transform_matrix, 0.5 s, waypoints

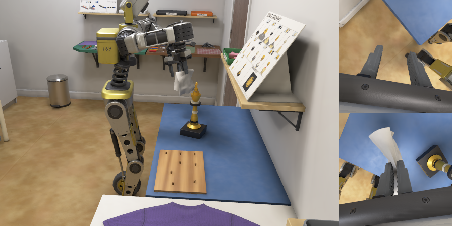R 353 -65 271, 25 -4 -97, 60 -78 19, 7. L 318 205 171, 18 -29 -94, -86 -51 0, 43. Base. Camera 204 -1715 751, 4 91 -41, 100 -3 2
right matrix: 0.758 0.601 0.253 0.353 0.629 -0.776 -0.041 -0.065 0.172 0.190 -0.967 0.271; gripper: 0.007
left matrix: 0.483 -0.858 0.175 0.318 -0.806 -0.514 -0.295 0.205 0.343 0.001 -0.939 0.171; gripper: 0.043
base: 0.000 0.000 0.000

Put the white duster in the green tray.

right matrix: 0.537 0.762 0.361 0.367 0.829 -0.556 -0.060 -0.078 0.155 0.332 -0.931 0.320; gripper: 0.005
